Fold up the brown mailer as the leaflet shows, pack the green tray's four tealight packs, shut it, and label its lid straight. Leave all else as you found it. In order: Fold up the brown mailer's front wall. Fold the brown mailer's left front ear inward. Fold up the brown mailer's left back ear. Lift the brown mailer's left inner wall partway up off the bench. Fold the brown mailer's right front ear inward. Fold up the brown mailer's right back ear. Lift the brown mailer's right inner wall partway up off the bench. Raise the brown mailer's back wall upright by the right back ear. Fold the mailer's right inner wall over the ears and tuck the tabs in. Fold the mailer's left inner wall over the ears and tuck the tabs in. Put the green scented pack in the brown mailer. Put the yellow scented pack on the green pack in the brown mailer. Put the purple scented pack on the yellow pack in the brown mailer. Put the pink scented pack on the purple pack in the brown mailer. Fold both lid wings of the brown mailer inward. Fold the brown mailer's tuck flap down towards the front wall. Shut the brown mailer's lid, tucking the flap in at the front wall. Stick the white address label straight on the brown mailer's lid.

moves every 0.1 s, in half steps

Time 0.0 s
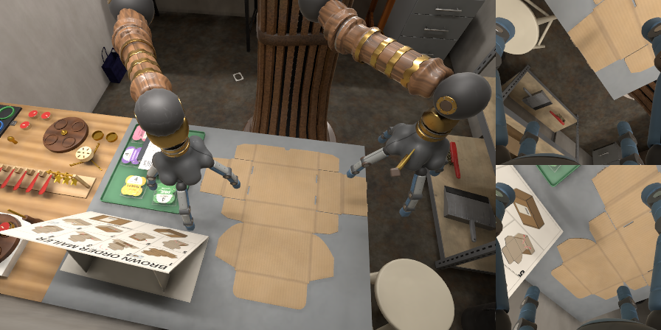C560 R459664324500600500600500501195t500390679i609500679m500609679r391500679e423601421 L591668333500600500400500499196t500610679i610500679m500390679r390500679e543603425

R502498504 L501498503i499500500m500501500r501500500
R502478504t500506500i494500500m500494500r506500500 L502486501t500494500i494500500m500506500r506500500
R503448502t500512500i489500500m500489500r511500500 L503468502t500488500i488500500m500512500r512500500
R502446501t500511500i489500500m500489500r511500500 L502468504t500489500i488500500m500512500r512500500
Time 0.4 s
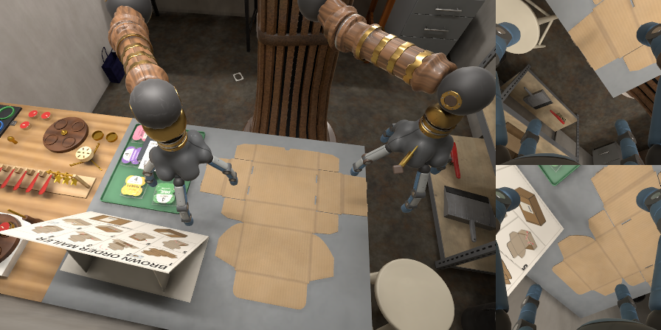C560 R459659324500600500600500501187t500396679i603500679m500603679r397500679e422600421 L591665333500600500400500499188t500604679i603500679m500397679r397500679e542602425

R501474503t500509500i489500500m500489500r511500500 Lt500491500i489500500m500511500r511500500
Rt500506500i489500500m500489500r511500500 Lt500494500i489500500m500511500r511500500
R503498502t500505500i489500500m500489500r511500500 Lt500495500i489500500m500511500r511500500
Rt500505500i489500500m500489500r511500500 Lt500495500i489500500m500511500r511500500
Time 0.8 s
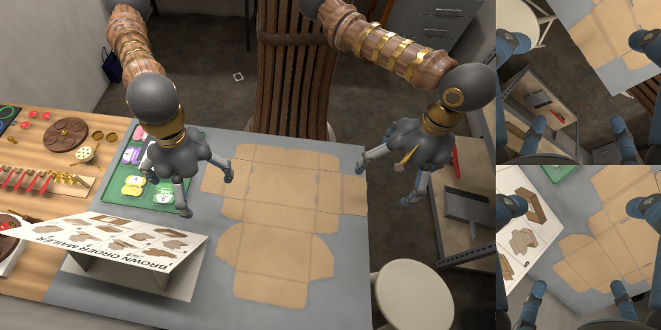C560 R459656324500600500600500501161t500407679i588500679m500588679r412500679e421599420 L591663333500600500400500499161t500593679i588500679m500412679r412500679e542601425

Rt500507500i489500500m500489500r511500500 L503498502t500493500i489500500m500511500r511500500
Rt500508500i489500500m500489500r511500500 Lt500492500i489500500m500511500r511500500
R502496504t500508500i489500500m500489500r511500500 L504496505t500491500i489500500m500511500r512500500
R504496505t500508500i489500500m500489500r511500500 Lt500491500i488500500m500512500r512500500
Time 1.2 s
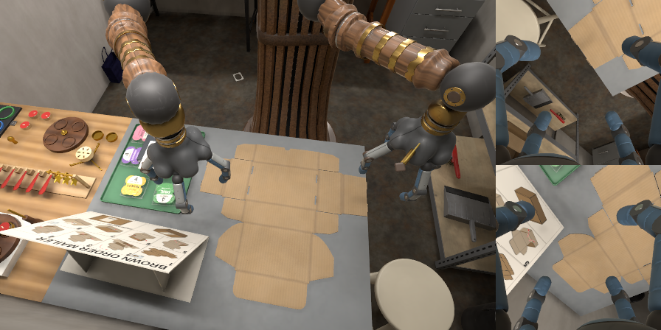C560 R459655324500600500600500501139t500417679i575500679m500575679r425500679e421599420 L592663333500600500400500499138t500583679i575500679m500425679r426500679e542601424

Rt500509500i489500500m500489500r511500500 Lt500491500i488500500m500512500r512500500
Rt500509500i488500500m500488500r512500500 Lt500491500i488500500m500512500r512500500
R501498503t500509500i488500500m500488500r512500500 Lt500491500i488500500m500512500r512500500
Rt500509500i488500500m500488500r512500500 Lt500491500i488500500m500512500r512500500
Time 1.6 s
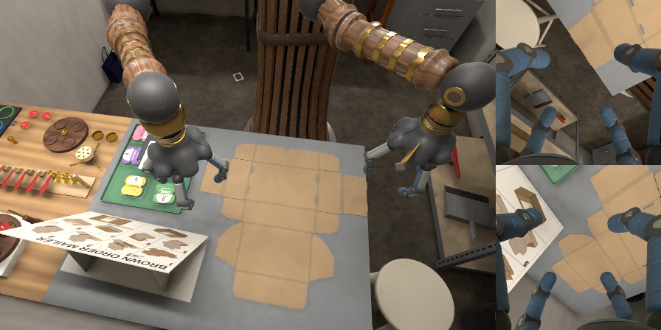C560 R459655324500600500600500501114t500428679i562500679m500562679r438500679e421599420 L592663333500600500400500499113t500572679i561500679m500439679r440500679e542601425

Rt500511500i487500500m500487500r513500500 Lt500489500i488500500m500512500r512500500 B498501496
Rt500512500i487500500m500487500r513500500 Lt500488500i487500500m500513500r513500500 B491504483
Rt500512500i487500500m500487500r513500500 L502498504t500488500i487500500m500513500r513500500 B482509465
Rt500513500i487500500m500487500r513500500 Lt500487500i487500500m500513500r513500500 B475513453
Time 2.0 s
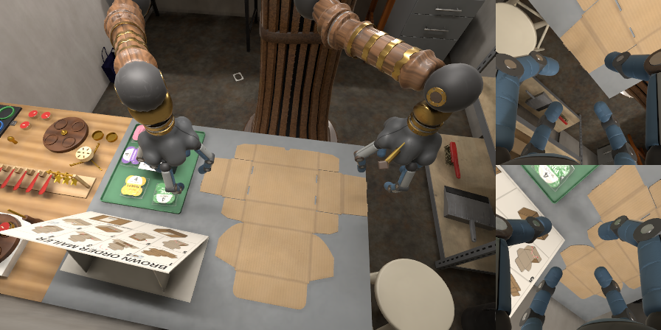C560 R452656332500600501600500495089t500440679i549500679m500549679r451500679e419599431 L585664334500600501400500505088t500559679i548500679m500452679r453500679e540601429

Rt500513500i487500500m500487500r513500500 Lt500487500i487500500m500513500r513500500 B473513450
Rt500513499i494500499m500494499r506500499 Lt500487500i494500500m500506500r506500500 B476511457
Rt500513499i494500499m500494499r506500499 Lt500487500i494500500m500506500r505500500 B485507472
Rt500513500 Lt500493499i496500499m500504499r504500499
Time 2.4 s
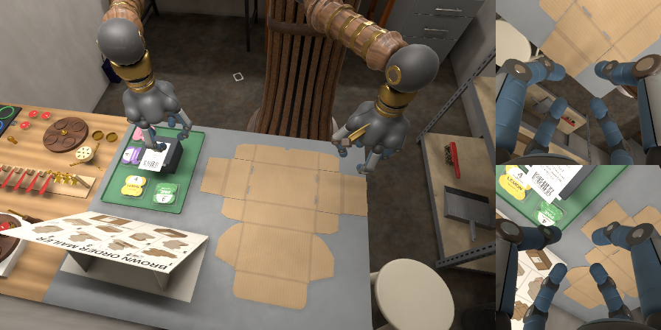C560 R438654358500600499598500483062t500456679i538500679m500538679r462500679e418599458 L570662343500600499402501517061t500543679i537500679m500463679r463500679e538601440

Rt500505498i489500496m500489496r511500496 Lt500490496i482500493m500518493r518500493
Rt500501500i499500500m500499500r501500500 Lt500496500i499500500m500501500r501500500
Rt500501500i501500500 Lt500495498i493500497m500507497r507500497
Rt500513496i487500495m500487495r513500495 Lt500487495i486500493m500514493r514500493
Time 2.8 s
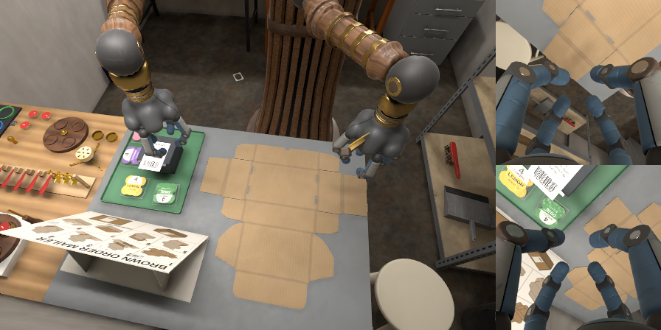C560 R438656355500600500599500483051t500463678i534500678m500534678r466500678e418599457 L570663340500600501402500517043t500534677i528500676m500472676r472500676e538601440

Rt500500501i502500501m500502501r499500501 Lt500500501i506500502m500494502r494500502
Rt500501500i499500500m500499500r501500500 Lt500503503
Rt500495503i508500504m500508504r492500504 Li514500506m500486506r486500506
Rr495500502
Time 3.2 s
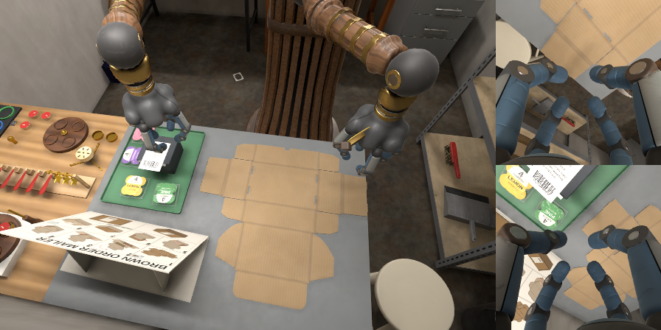C560 R438655357500600500598500483046t500466678i531500677m500531678r469500678e418599458 L570662342500600500402500517048t500534679i533500678m500467678r467500678e537601440

Rm500503501
hold
Ri501500500
L502494504
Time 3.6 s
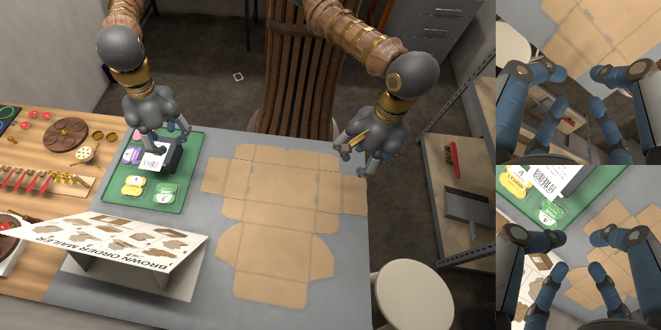C560 R438655356500600500598500483050t500465679i534500679m500534679r465500679e418599458 L570663341500600500402500517050t500535679i534500679m500466679r466500679e537601440

L503492502499500497500
L505490498
L505490496500502496500
L506486494498502495500e507504492
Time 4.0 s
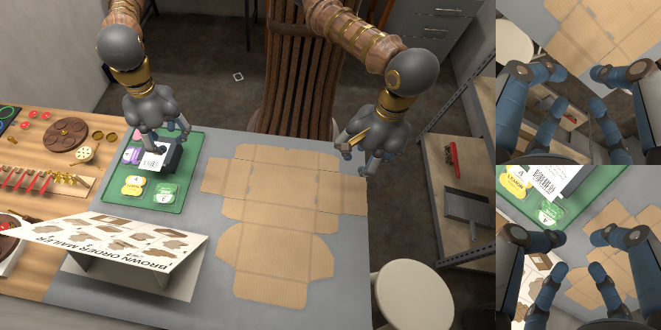C560 R438655356500600500598500483050t500465679i535500679m500534679r465500679e418599458 L570661341503600500402503518050t500535679i534500679m500466679r466500679e537601440

L505482496499500493500e508506493
L505480496499500493500e507504492
L503478495499502493500e507502492
L506476494499502490500e508502491
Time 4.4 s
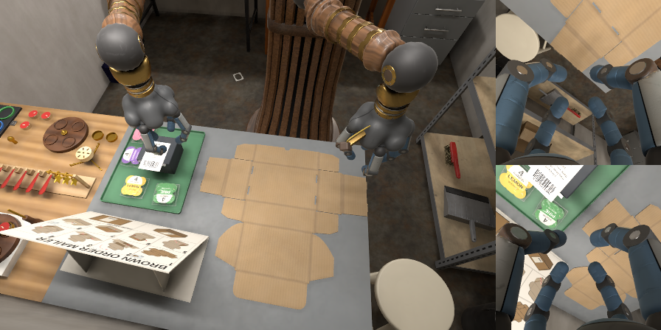C560 R438655356500600500598500483050t500465679i535500679m500534679r465500679e418599458 L571656339509600499402509519050t500535679i534500679m500466679r466500679e539603439

L506474494499500490500e508502491
L506472494499500490500e508502491
L506470494498502487500e508504491
L504466493499502486500e508504491
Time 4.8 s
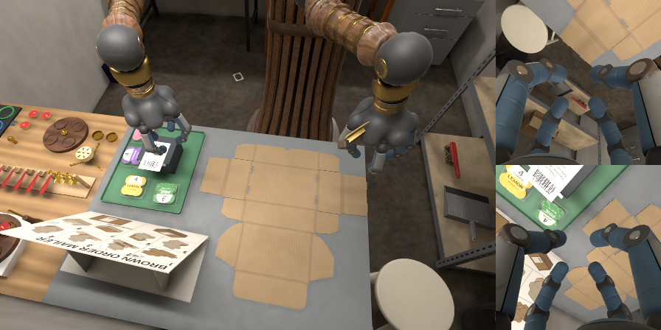C560 R438655356500600500598500483050t500465679i535500679m500534679r465500679e418599458 L572650337518598498404518519050t500535679i534500679m500466679r466500679e541604439

L504464493499500486500e509504489
L503462495497500485500e510504490
L503460495495500484500e511506493
L502458497495500484500e512504491
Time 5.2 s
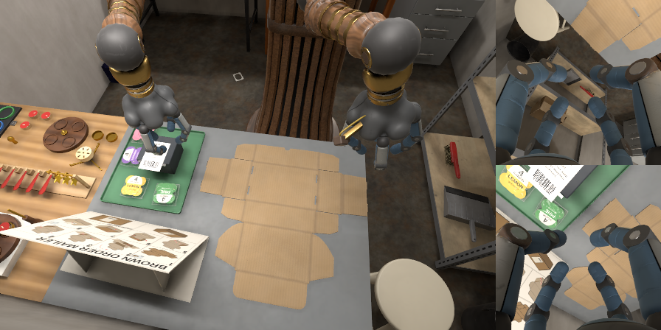C560 R438655356500600500598500483050t500465679i535500679m500534679r465500679e418599458 L573641335530595496407530519050t500535679i534500679m500466679r466500679e543605437

L500458496495500484500e510504490
L498456495494502483500e512506491
L496456495494502483500e514508492
L493456496493502484500e515508490
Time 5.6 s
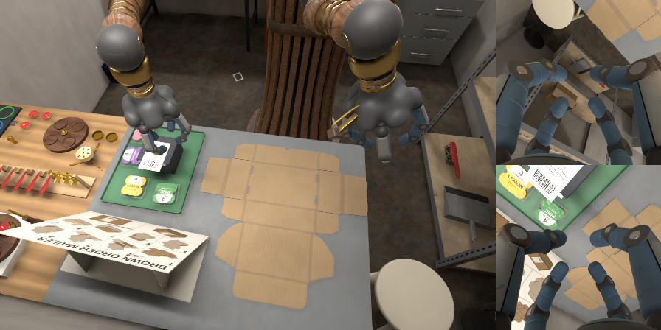C560 R438655356500600500598500483050t500465679i535500679m500534679r465500679e418599458 L572631333542590491412543518050t500535679i534500679m500466679r466500679e546607436

L490460494490504485500e517510491
L486462492489508487500e518512492
L482462492490510490500e521512491
L477466492491514492500e524512490
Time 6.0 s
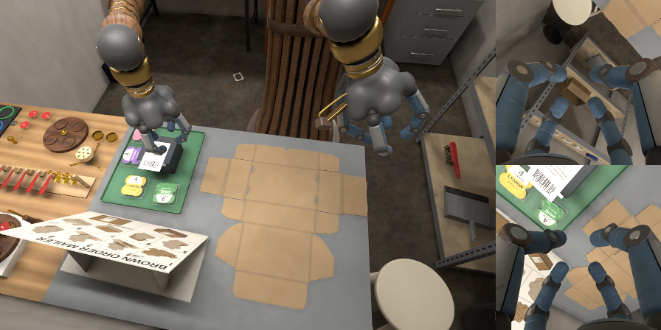C560 R438655356500600500598500483050t500465679i535500679m500534679r465500679e418599458 L568623331550585482417553520050t500535679i534500679m500466679r466500679e551610435

L473472491490516494500e526514491
L467478493490520494500e526516494
L462482494490522497500e528516495
L457486499492524498500e528516495
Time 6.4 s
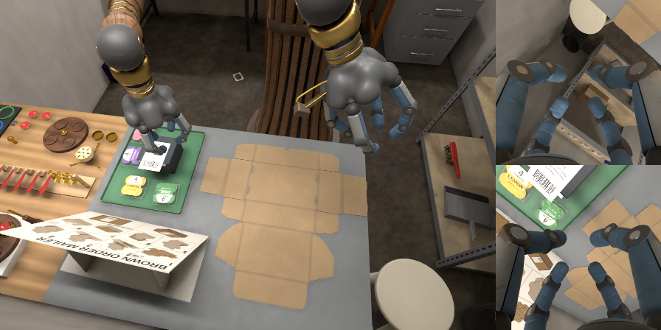C560 R438655356500600500598500483050t500465679i535500679m500534679r465500679e418599458 L559618329549581468423558528050t500535679i534500679m500466679r466500679e557614435

L455490502495526497500e530516496
L452496507495528497500e532518500
L448502514497530498500e533518503
L446510522498530496500e532520504
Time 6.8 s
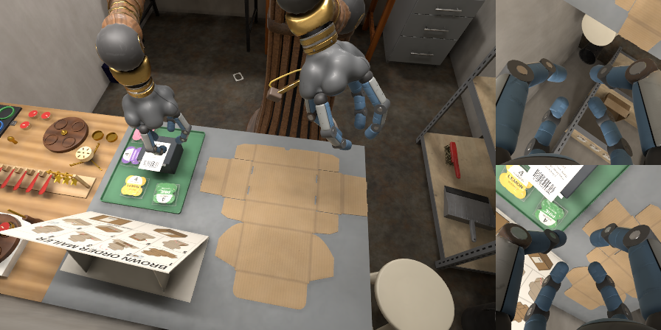C560 R438655356500600500598500483050t500465679i535500679m500534679r465500679e418599458 L547618330543578455433561542050t500535679i534500679m500466679r466500679e564619435

L444514530499530497500e533520507
L442520538501532498500e533518507
L442526545502532497500e534518510
L443534553505532496500e533518512
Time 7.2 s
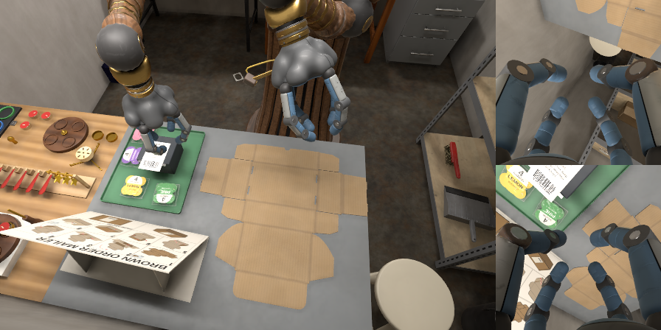C560 R438655356500600500598500483050t500465679i535500679m500534679r465500679e418599458 L533623339534577446447563557050t500535679i534500679m500466679r466500679e572624438

L441536559506534497500e532516513
L443538564506534497500e532516513
L445536568506532497500e528514511
L450530564507528499500e524512507
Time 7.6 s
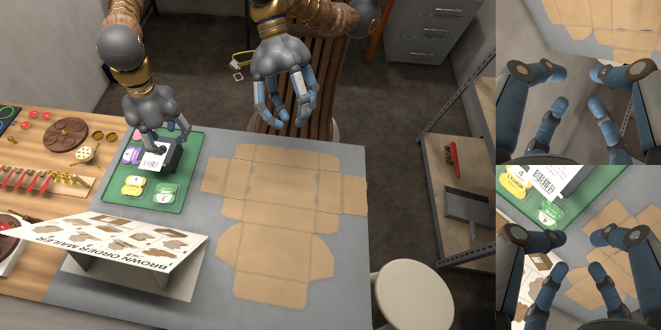C560 R438655356500600500598500483050t500465679i535500679m500534679r465500679e418599458 L520632352523579443465561571050t500535679i534500679m500466679r466500679e579628442

L454520557504526500500e522508501
L460508546501522503500e520504493
L465494533499518506500e516500484
L471484518496516507500e514496476
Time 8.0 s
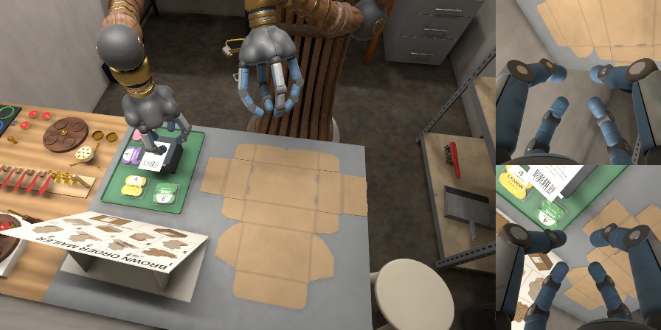C560 R438655356500600500598500483050t500465679i535500679m500534679r465500679e418599458 L510633361512579440476561575050t500535679i534500679m500466679r466500679e584629441

L477476508494514506500e512492470
L482472504494512506500e512492467
L486472501494510506500e513492468
L488474500493508505500e516492468
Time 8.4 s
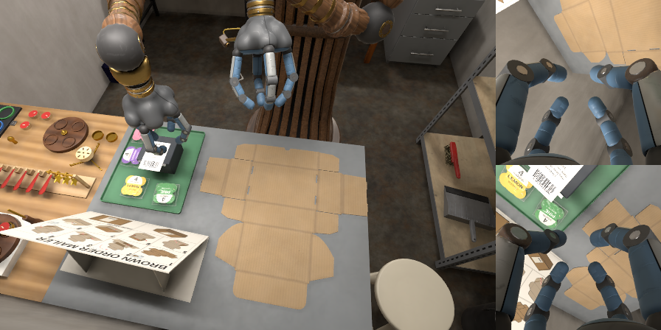C560 R438655356500600500598500483050t500465679i535500679m500534679r465500679e418599458 L505627361503576435480564574050t500535679i534500679m500466679r466500679e587628436

L492478502493508505500e519492467
L495482504493510505500e522492469
L498486503494510503500e524492470
L500492504495508502500e524492470
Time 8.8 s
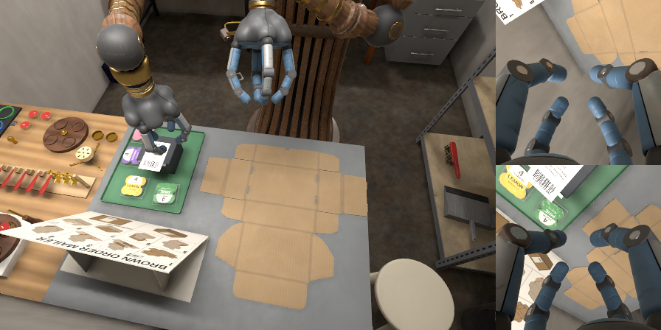C560 R438655356500600500598500483050t500465679i535500679m500534679r465500679e418599458 L503624362497573431483567572050t500535679i534500679m500466679r466500679e593627430

L502496508496508502500e524492470
L504498509497508501500e526492474
L507502511497508498500e528492475
L509504512497508498500e530492476
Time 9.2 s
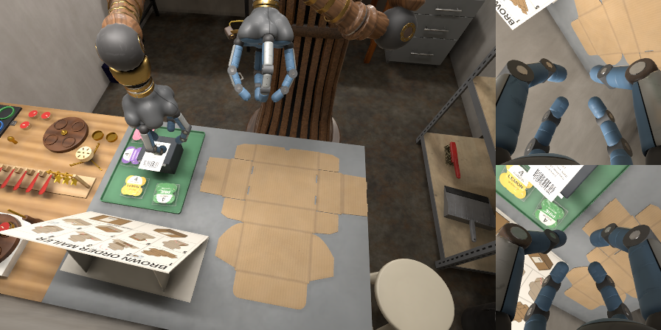C560 R438655356500600500598500483050t500465679i535500679m500534679r465500679e418599458 L504624364493570429488570570050t500535679i534500679m500466679r466500679e599625425

L511508513498508499500e532492477
L513514514500508500500e532492479
L516516516501508498500e531494481
L518518517500508496500e530492483
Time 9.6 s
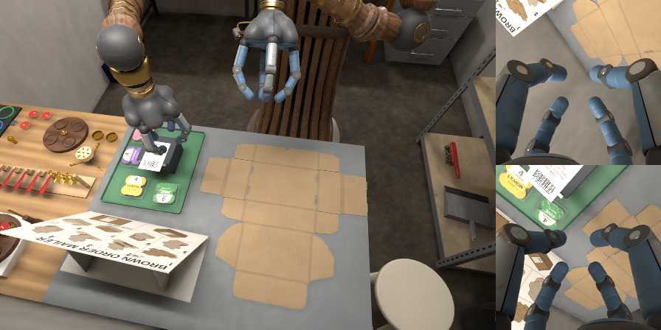C560 R438655356500600500598500483050t500465679i535500679m500534679r465500679e418599458 L506627367489570429493571570050t500535679i534500679m500466679r466500679e606624421

L518520517500506496500e529492484
L520522518502506497500e530494487
L521524519504506498500e530494487
L523524520504506498500e532494488
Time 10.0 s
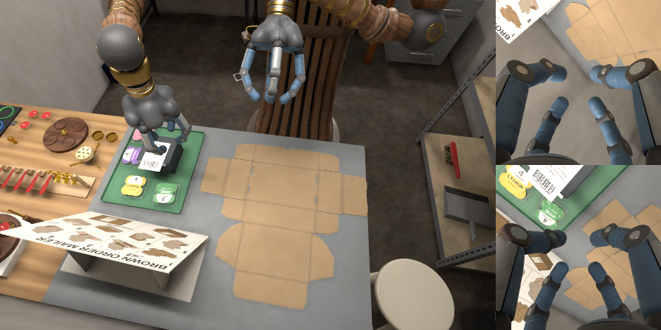C560 R438655356500600500598500483050t500465679i535500679m500534679r465500679e418599458 L510633370487570430498570571050t500535679i534500679m500466679r466500679e614623419

L523526520503506495500e530494492
L525526521503504495500e526494494
L526526519505504496500e526494494
L525526521505504496500e527496497
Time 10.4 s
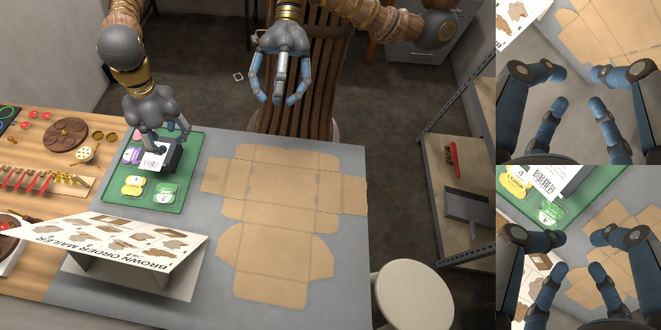C560 R438655356500600500598500483050t500465679i535500679m500534679r465500679e418599458 L515639374487572432504569573050t500535679i534500679m500466679r466500679e621622418

L525526521505504496500e524496498
L525524521505504496500e523496499
L525524521505502496500e523496499
L525524521505502496500e521496500
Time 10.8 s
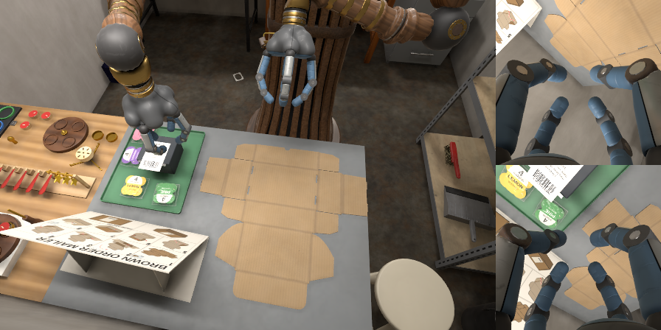C560 R438655356500600500598500483050t500465679i535500679m500534679r465500679e418599458 L519644378487574434507567574050t500535679i534500679m500466679r466500679e628621417

L523522520505502496500e520498502
L523520520506502497500e519500504
L521520519506502497500e517498503
L521518516505502496500
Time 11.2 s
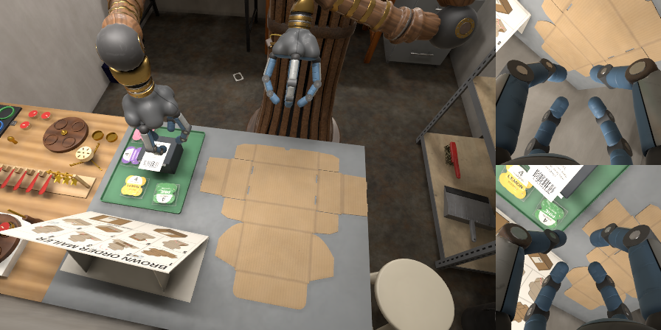C560 R438655356500600500598500483050t500465679i535500679m500534679r465500679e418599458 L524650383488577438511563577050t500535679i534500679m500466679r466500679e633621418

L521516516
L519514515504500498500
L514512515504502498500
L514510512504502498500
